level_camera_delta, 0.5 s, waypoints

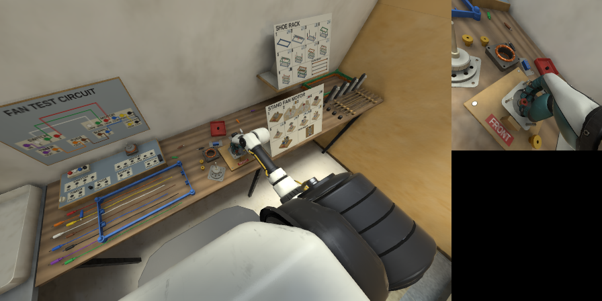R 64 710 497, 0 100 0, -73 0 68, 12, tips 15 32 124, 24 59 126, 7 59 125, -10 42 56, -22 42 51. Base. Head -29 55. Camera 1553, 0 82 57, 100 0 0

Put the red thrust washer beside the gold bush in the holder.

R500500500499500500504t500497500i500503500m500503500r500500500l500500500 B500500500
